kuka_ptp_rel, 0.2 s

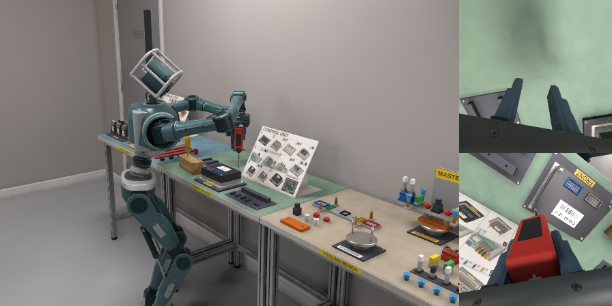R joints 105 33 -85 97 -76 101 -3, 449 -120 257, 0 0 -100, -93 36 0, 42. L joints 93 44 -97 93 -88 84 -132, 502 216 104, 1 -1 -100, 0 -100 1, 35. Torso joints 406. Base. Camera -132 -2459 880, 21 94 -28, 98 -22 0

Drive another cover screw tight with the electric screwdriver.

R: PTP_REL {A1 -0.84, A2 0.26, A3 -0.41, A4 0.53, A5 -0.77, A6 -0.81, A7 0.03}
R: GRIP(31.9)
